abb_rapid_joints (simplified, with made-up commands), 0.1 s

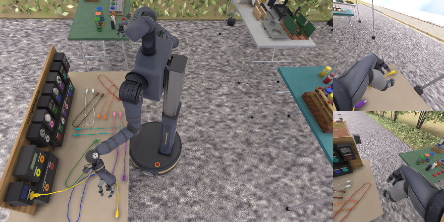R joints -20 51 46 128 74 -79 41, 408 -398 1116, 18 50 -85, 94 -34 0, 13, tips 15 27 124, 16 67 126, 6 43 74, -10 40 66, -22 39 60. L joints 0 -1 66 110 -53 -90 125, 86 652 912, -5 71 -70, 100 7 1, 13, tips 15 -27 124, 15 -67 125, 7 -43 74, -10 -40 66, -21 -39 59. Torso joints 783. Base. Camera -222 804 2057, 10 -56 -82, -96 -26 6
T_ROB_R: MoveAbsJ [-19.8,51.1,46.4,128.2,73.8,-79.4,41.0], v10, fine, tool0;
T_ROB_R: g_MoveTo 13.1;
T_ROB_R: Set_thumb [15.1,27.2,123.9];
T_ROB_R: Set_index [15.6,67.4,125.8];
T_ROB_R: Set_middle [6.1,43.2,74.4];
T_ROB_R: Set_ring [-10.1,40.0,66.4];
T_ROB_R: Set_little [-21.7,39.3,60.1];
T_ROB_L: MoveAbsJ [-0.3,-0.5,65.6,110.4,-52.8,-89.6,124.9], v10, fine, tool0;
T_ROB_L: g_MoveTo 13.0;
T_ROB_L: Set_thumb [14.9,-27.0,124.1];
T_ROB_L: Set_index [15.2,-66.9,125.3];
T_ROB_L: Set_middle [6.6,-43.2,73.6];
T_ROB_L: Set_ring [-9.7,-40.0,65.9];
T_ROB_L: Set_little [-21.3,-38.8,59.5];
Set_torso [782.7];
Set_base [0.0,0.0,0.0];

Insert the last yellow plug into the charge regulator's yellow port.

T_ROB_R: MoveAbsJ [-19.8,51.1,46.3,128.2,73.8,-79.4,41.1], v10, fine, tool0;
T_ROB_R: g_MoveTo 13.0;
T_ROB_R: Set_thumb [15.2,27.1,123.9];
T_ROB_R: Set_index [15.6,67.1,125.0];
T_ROB_R: Set_middle [6.0,43.2,74.5];
T_ROB_R: Set_ring [-10.2,40.1,66.2];
T_ROB_R: Set_little [-21.4,39.3,60.1];
T_ROB_L: MoveAbsJ [0.8,0.3,69.1,102.9,-55.0,-89.1,132.1], v300, fine, tool0;
T_ROB_L: g_MoveTo 13.3;
T_ROB_L: Set_thumb [14.7,-27.0,124.1];
T_ROB_L: Set_index [15.0,-66.9,125.2];
T_ROB_L: Set_middle [6.2,-43.3,73.5];
T_ROB_L: Set_ring [-9.7,-39.9,65.9];
T_ROB_L: Set_little [-21.0,-38.7,59.2];
